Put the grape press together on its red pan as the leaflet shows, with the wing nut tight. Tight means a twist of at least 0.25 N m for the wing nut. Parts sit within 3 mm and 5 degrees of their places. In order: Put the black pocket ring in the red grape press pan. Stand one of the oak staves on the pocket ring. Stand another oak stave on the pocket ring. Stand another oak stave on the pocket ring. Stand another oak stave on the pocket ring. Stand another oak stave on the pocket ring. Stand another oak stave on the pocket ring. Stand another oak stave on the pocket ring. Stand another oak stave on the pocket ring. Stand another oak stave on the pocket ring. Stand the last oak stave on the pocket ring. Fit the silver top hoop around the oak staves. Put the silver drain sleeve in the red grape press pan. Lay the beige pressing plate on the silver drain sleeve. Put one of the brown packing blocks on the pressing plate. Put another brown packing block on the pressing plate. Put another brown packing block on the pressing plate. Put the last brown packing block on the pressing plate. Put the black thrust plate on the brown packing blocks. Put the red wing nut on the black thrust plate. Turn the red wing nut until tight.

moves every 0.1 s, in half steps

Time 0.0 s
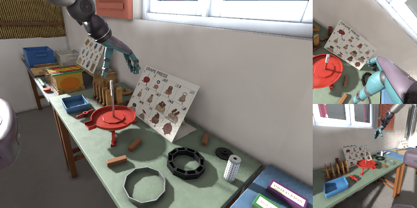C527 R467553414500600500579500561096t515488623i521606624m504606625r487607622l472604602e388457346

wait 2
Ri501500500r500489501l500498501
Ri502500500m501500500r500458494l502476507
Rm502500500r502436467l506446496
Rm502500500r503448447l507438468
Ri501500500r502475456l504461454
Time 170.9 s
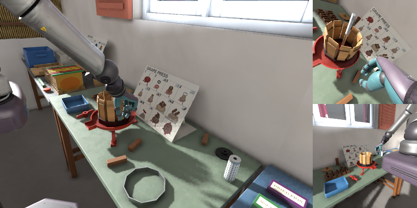C527 R471600409494600493547509588015t515532624i523562626m506562625r490540566l479539560e419483346

R605586404483490504500
R605586404485490505500
R605584404485490505500
R600584409485490505500
R592584418485490503500
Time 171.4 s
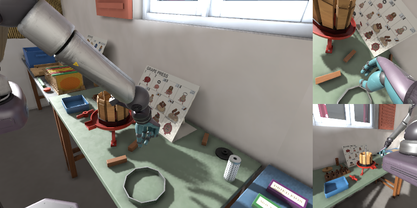C527 R493618389491598482540521589015t515532624i523562626m506562625r490540566l479539560e433501343

R571584436487492501500
R544580458
R521564480
R506540493498500500500
hold
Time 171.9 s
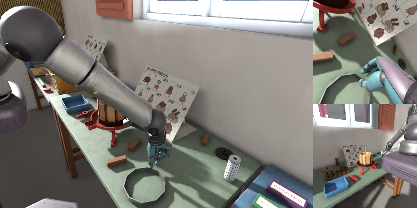C527 R502632381490597476536526589015t515532624i523562626m506562625r490540566l479539560e441515343

R498504500
hold
hold
R498512500
R498526500
R498536502
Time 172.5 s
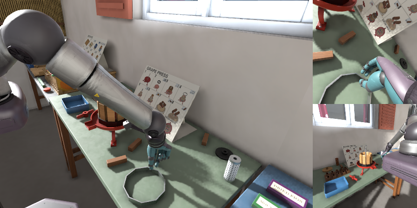C527 R502635380490597476537526589015t515532624i523562626m506562625r490540566l479539560e442516343

R500534502
R500522500
hold
R498504500
Rt500505500i500495500m500496500
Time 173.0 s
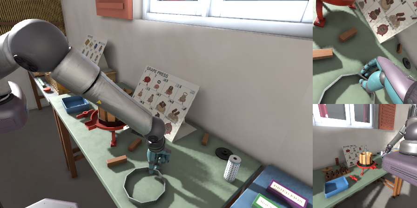C527 R502639381490597476537526589015t515532624i523561625m506562625r490540566l479539560e443520343

hold
Ri500495500m500496500
Rt500504500i500495500m500496500
Rt500504500i500496500m500496500
Rt500504500i500498500m500496500
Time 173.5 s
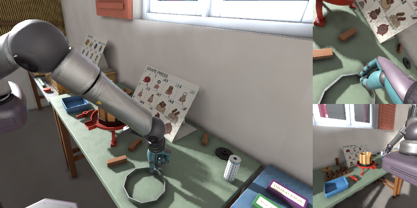C527 R502639381490597476537526589002t515538625i523554626m506556625r490540566l479539560e443520343

Rt499500500i500501500m500495500
Rt500505498i500497499m500499499
Rt501514495i499492497m500495497r500500498l500501498
Rt503524490i498488495m499492494r500500497l500500497
Rt503526489i497487495m499489495l501500497
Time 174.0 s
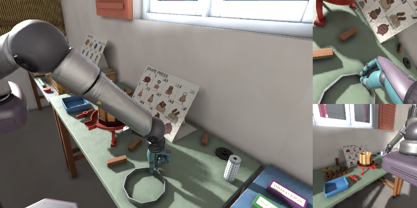C527 R502639381490597476537526589000t515539624i524553625m506553624r490540564l479539558e443520343

Rm499490495r500500497l501500497
R500492500r500500497
R498464502l500500498
R495430503r500500497l500500498
R484396515
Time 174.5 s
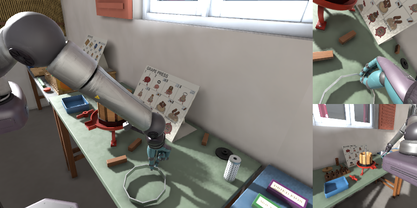C527 R502633381491597476537526589000t515539624i524552625m506553625r491540560l479539554e442517343

R469378528500502500500r500500497l500501498
R448380550498504502500
R430390567498506502500
R417404580498506502500r499501498l500501498
R412412585498506502500
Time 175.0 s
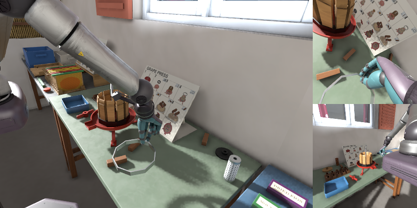C527 R490611392490597476539526588000t515539624i524552625m506553625r490541557l479541552e432495348

R411414587497506503500
R413416590497506503500r500502499l500501499
R418416593497506503500
R423414598498506502500
R433414602496506501500
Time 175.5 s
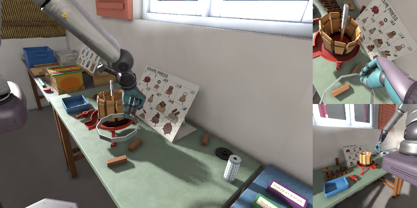C527 R474594411488596475543528586000t515539624i524552625m506553625r490542556l478542551e420477361

R440414608496506501500
R447414611497506503500
R455414615497508503500
R464414617
R472414621498506502500
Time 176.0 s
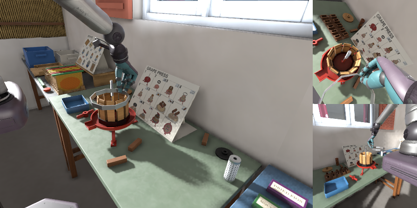C527 R464577434486595474546530583000t515539624i524552625m506553625r490543556l478542551e409467376

R478414622498506502500
R482416623498506502500
R484424619498506502500
R486440614498506502500
R488480594498506502500t504526488i496488494
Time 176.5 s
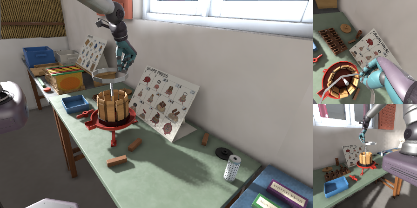C527 R461562458484595473550531581000t515539624i524552625m506553625r490543556l478542551e406466387

R491522570
R495556542
R498574520
R499582506
R498584500
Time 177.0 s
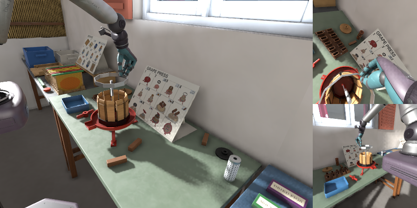C527 R460574466483595473551532580000t515539624i523553625m506553625r490543556l478542551e412470395

R498580498
R498572500
R498550498
hold
hold
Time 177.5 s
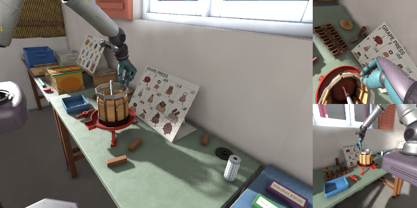C527 R460585466483595473551532580000t515539624i523553625m506553625r490543556l478542551e417474398

hold
hold
R498500498
R500502498498502502500
R500506498
R500508498
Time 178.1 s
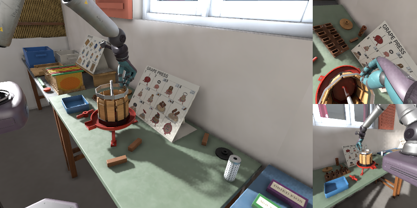C527 R460586466483595473551533580000t515539624i523553625m506553625r490543556l478542551e417474399

R500508498
R501508496
R501508496
R499508496502502498500
R499510496505502497500
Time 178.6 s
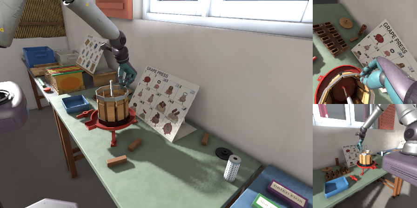C527 R461588465483595473552532580000t515539624i523553625m506553625r490543556l478542551e418475399

R497512495507502495500
R497512495
R498510498
R500510500
R500508500498498502500
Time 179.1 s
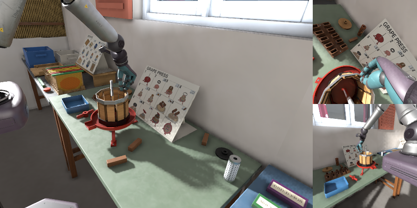C527 R461591465484596476553528580000t515539624i523553625m506553625r490543556l478542551e418475399

R500508500495498503500
hold
R500498500500500500500
R498498498
hold
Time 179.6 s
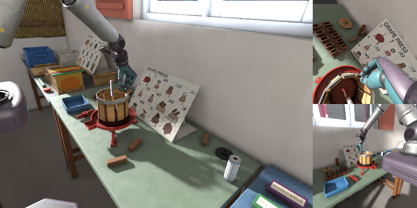C527 R461591465484596476552529580000t515539624i523553625m506553625r490543556l478542551e419476399

hold
hold
hold
Rt503524489i498489495m500491495
R498500498t501512496i499495498m500496498
Rt500499500i500501500m499500500
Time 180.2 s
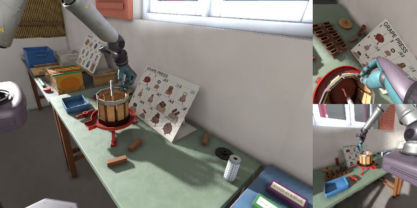C527 R461591465484596476552529580000t515539624i523553625m506554625r490543556l478542551e419476399

Rt500498500i500502500m500502500
Rt500496500i500504500m500504500
Rt500492500i500510500m500510500r500499502l500499502
Rt500490499r500499504l500499503
Rr500497505l501498506
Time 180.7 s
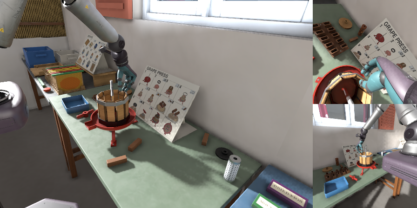C527 R461591465484596475552529580019t515529624i523563625m506563625r490541559l478541553e419476399

Rt500498500r500499506l500499503
Rm501500500
Ri501500500r500501503l500500502
Rt500501500r500500502
Rr500500502
Rl500500502
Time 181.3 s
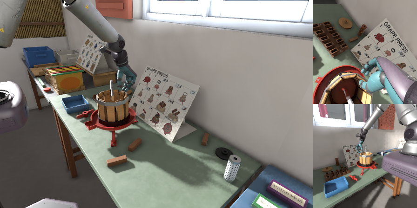C527 R461591465484596475552529580020t515529624i524564625m507564625r490540565l478540558e419476399

Rr500500501
hold
Rl501500501
R498494498t500493500i500508500m500508500
R501470496t500481500i500519500m500519500l501499501
R506450489502502500500
R524450473504508501500
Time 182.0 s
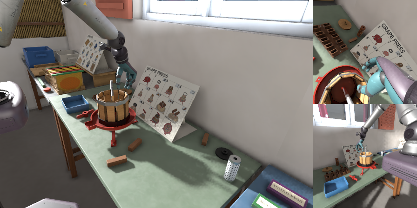C527 R461586464484596476552529580054t515513624i524581625m507581625r490540566l479539560e417474398

R544468450506514501500
R570492423510520502500
R589506403512526501500
R604516388514530501500
R610520379516532501500
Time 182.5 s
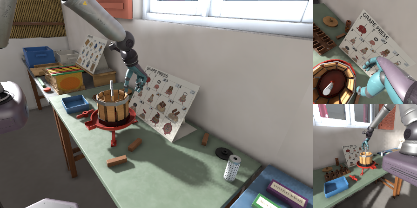C527 R477586448480597486564524573058t515510624i524583625m507583625r490540566l479539560e420474387

R611522377516532501500
R611522375516532499500
R611522377516532499500
R611522377517532498500
R611524375517532498500
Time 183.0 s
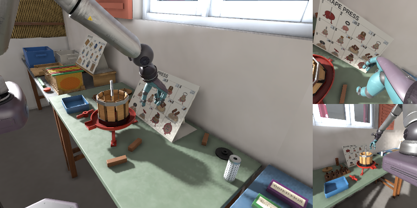C527 R499590424478598502579516559058t515510624i524583625m507583625r490540566l479539560e428482370

R609524376515532495500
R609522376515534495500
R609522376515534495500
R609522376515534495500e529572431
R609524376513532495500
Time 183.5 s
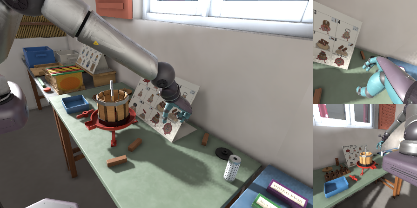C527 R522595400483597517591509540058t515510624i524583625m507583625r490540566l479539560e435494356

R608524378514532493500
R606522380514532493500
R596520390514530493500
R582518403512526492500
R561512427508520493500
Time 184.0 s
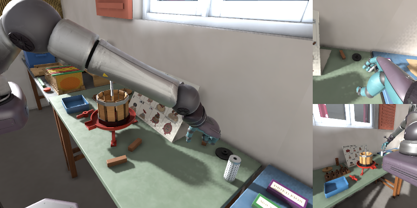C527 R542599378492595529598502522058t515510624i524583625m507583625r490540566l479539560e441511346

R541508452505514495500
R522504474
R508502490
hold
hold
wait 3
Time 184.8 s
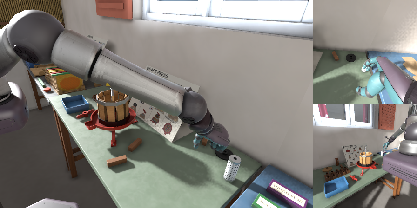C527 R547600373495595531599500517058t515510624i524583625m507583625r490540566l479539560e442516345

R498498502
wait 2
B501499500
B509494500
B521486500
B534477500
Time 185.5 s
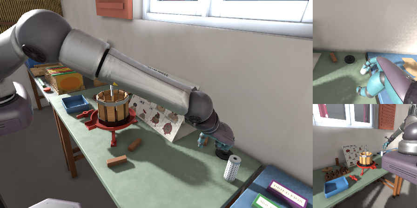C527 R553600374495595531599500517058t515510624i524583625m507583625r490540566l479539560e447516345

B542471500
B543470499
B538474499
B527482500
B514491500
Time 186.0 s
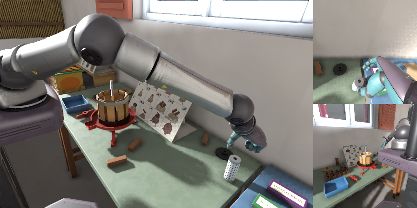C527 R576601375494595531599500517058t515510624i524583625m507583625r490540566l479539560e471516347

hold
hold
hold
hold
hold
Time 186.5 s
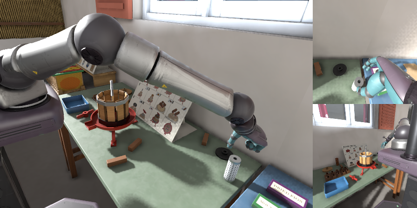C527 R576600374495595531599500517058t515510624i524583625m507583625r490540566l479539560e472516347

hold
R500506502
R500514502
R501530504
R502544502
R500550502
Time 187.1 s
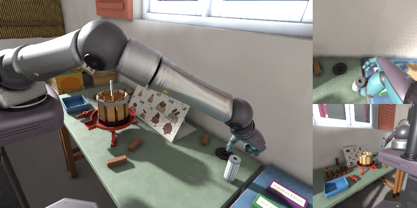C527 R576605375495595531599500517058t515510624i524583625m507583625r490540566l479539560e473518347

R500548500
R498534500
hold
hold
hold
hold
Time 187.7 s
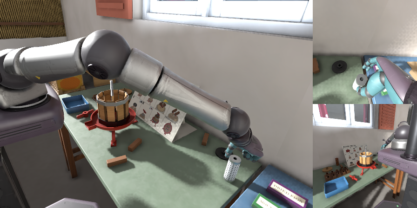C527 R576611375495595531599500517058t515510624i524583625m507583625r490540566l479539560e474523346

R498512502t500504500i500499500m500499500
R498526502498500498500t500508500i499496500m500497500r500500499l500500499
R498536502t500503500i500499500m500499500r499500500
R498534500t500506500i500497500m500497500r500500499
R496524499i500495500m500495500r500500501l500500501
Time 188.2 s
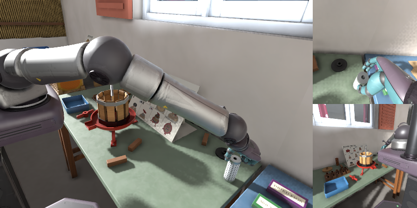C527 R576616375495595530599499517049t515516624i524580625m507580625r490540565l479539559e475526346

R498512500500500500500
Rt500503500i500495500m500496500
Rt500503500i500495500m500496500
Rt500503500i500495500m500496500
Rt500504500i500495500m500496500
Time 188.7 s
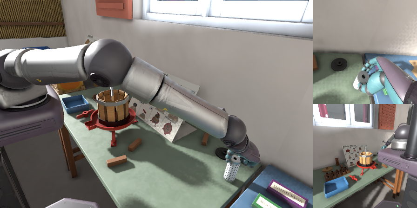C527 R576617375495595530599500517037t515521624i524572625m507573625r490540566l479539560e475527346

Rt500504500i500495500m500496500
Rt500499500i500501500m500496500
Ri500501500m500499500
Rt500505499i500497499r500500499l500500499
Rt501511498i499494499m500498499r500500497l500500498
R498492500t501513498i499493499m499495499l501500497
R496464501r500500497
